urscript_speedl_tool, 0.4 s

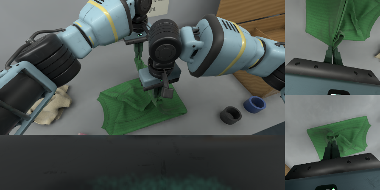R 49 387 254, 1 100 1, -94 1 -34, 3. L -18 390 466, -1 100 0, -94 -1 -33, 5. Base. Head 0 57. Camera 581, 0 84 54, 100 0 0

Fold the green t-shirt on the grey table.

speedl(in_tool([0.004, 0.113, 0.078, 0.16, -0.01, 0.00]), a=5) # right
rq_move(249) # right
speedl(in_tool([0.005, 0.112, 0.078, 0.19, 0.00, 0.00]), a=5) # left
rq_move(238) # left
set_base([0.000, 0.000, 0.000])
set_head([0.00, 0.00])
